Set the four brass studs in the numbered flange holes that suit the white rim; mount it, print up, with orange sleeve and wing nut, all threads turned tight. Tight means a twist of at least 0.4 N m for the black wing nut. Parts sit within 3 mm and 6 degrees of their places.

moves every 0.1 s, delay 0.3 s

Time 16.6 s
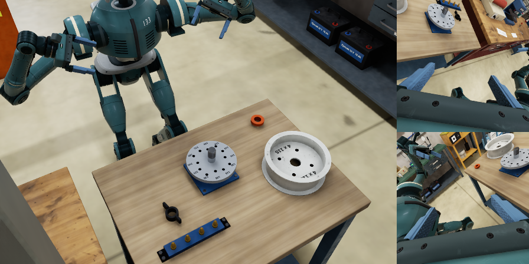C548 R409705523588543519508526404110e324746523 L508707563462559429411457512110e554732642

hold
R500498500 L500498500
R500492500e500492500 L500492500e500492500
R500484500e500484500 L500484500e500484500
R500477500e500478500 L500477500e500478499
R500473500e500474498 L500473500e501474497
R500475500e500475498 L500475500e501476497
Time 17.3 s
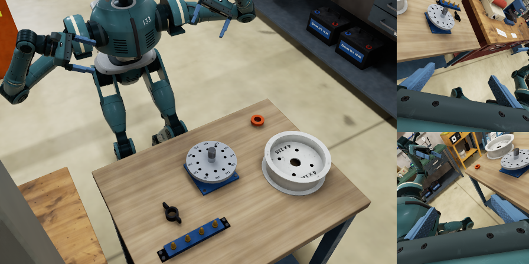C548 R409700523588543519508526404110e324743523 L508702563462559429411457512110e554729642

R500480500e500480500 L500480500e500480499
R500480500e500481501 L500480500e500480500
R500479500e500479501 L500478500e500478501
R500478500e500478500 L500477500e500477501
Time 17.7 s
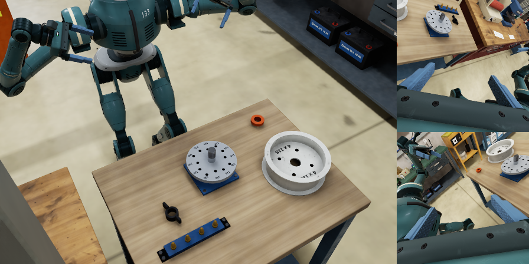C548 R409692523588543519508526404110e324733522 L508693563462559429410457512110e554719641

R500479500e500479500 L500480500e500479501
R500480500e500480500 L500480500e500480500
R500483500e500483501 L500483500e499482502
R500489500e500488503 L500489499e499487504
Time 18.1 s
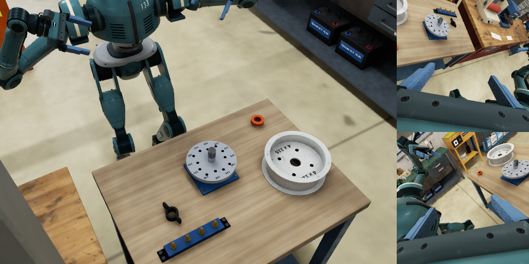C548 R409682523588543519508526404110e324724522 L508684563462559429410457512110e554710641

hold
L500500500
hold
hold
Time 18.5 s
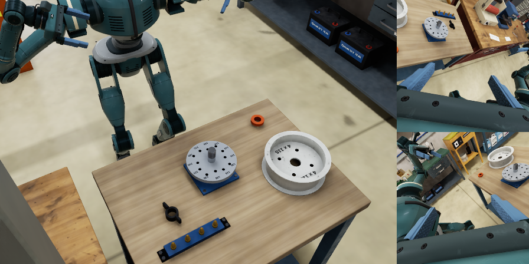C548 R409678523588543519508526404110e324719523 L508679563462559429410457512110e554705642

hold
B502501502
B510504507
B521510514
B533516522
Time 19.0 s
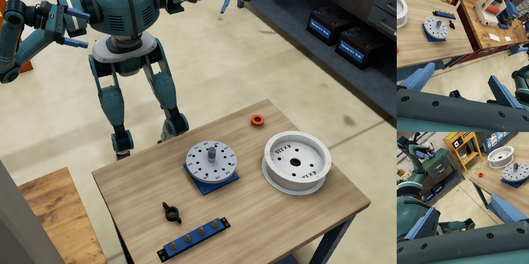C548 R409678523588543519508526404110e324719523 L508679563462559429410457512110e554705642

B543522530
B551525536
B556528540
B558529541
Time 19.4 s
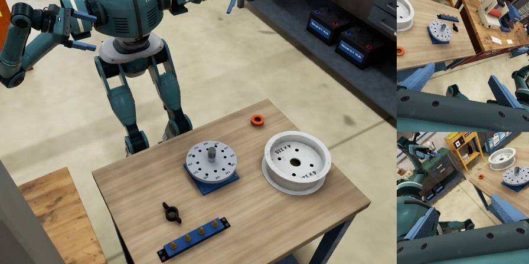C548 R422678515587543523513526404110e340719509 L519679560466559427410457507110e563705642

B558530541
B556529539
B551526536
B544522531
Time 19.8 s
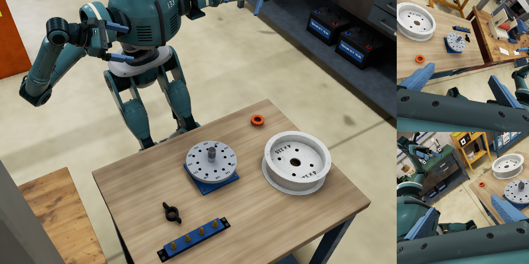C548 R454678500584543533524526406110e375719484 L546679556474559424410457497110e580705642

B534517525
B524511517
B512505508
hold
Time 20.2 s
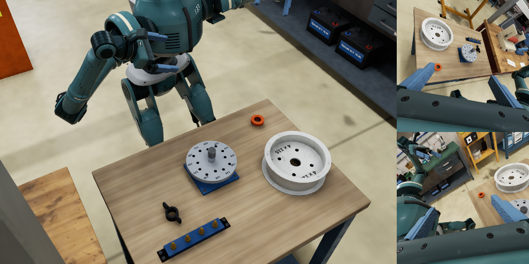C548 R484678490580543542533526409110e404719468 L570679555482559421411457488110e593705644

hold
hold
hold
hold
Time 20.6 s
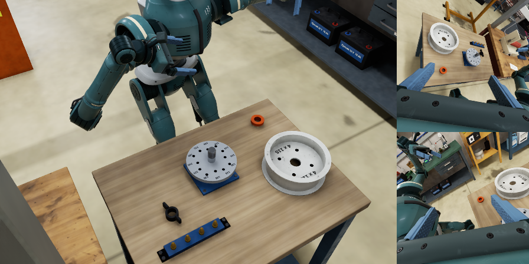C548 R490678489579543543535526410110e409719465 L574679555484559421411457486110e595705644

hold
R500503495500501501500
R500508487500503502500
R499515475499507503500
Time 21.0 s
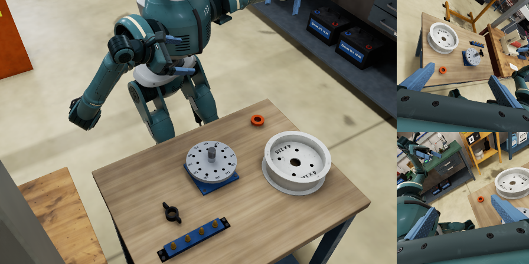C548 R490678489579543543535526410110e409719465 L574679555484559421411457486110e595705644

R498521465499510505500
R498525457499512506500
R498528453498512507460
R498530452498513507460
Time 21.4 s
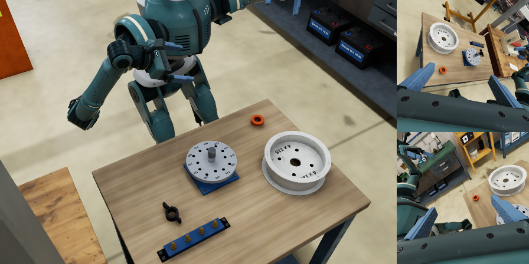C548 R490683479581547536526527407110e406721467 L574679555484559421411457486110e595705644

R498531452498513507460
R498531452498514507460
R497531452498514507460e497502503
R497531452498513507461
